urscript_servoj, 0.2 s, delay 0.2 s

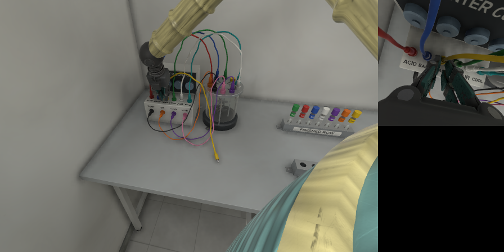R joints 123 -3 32 84 -64 -45 94, 878 45 152, 33 -17 -93, -47 -88 -1, 12. Torso joints 662. Base. Camera 134 133 602, 73 -20 -66, -27 -96 -1
servoj([2.1450, -0.0596, 0.5554, 1.4631, -1.1151, -0.7864, 1.6466])
rq_move(227)
set_torso([0.662])
set_base([0.000, 0.000, 0.0000])

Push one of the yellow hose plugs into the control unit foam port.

servoj([2.1092, -0.0571, 0.5540, 1.4416, -1.0970, -0.7885, 1.6200])
rq_move(254)
set_base([0.000, 0.000, -0.0002])
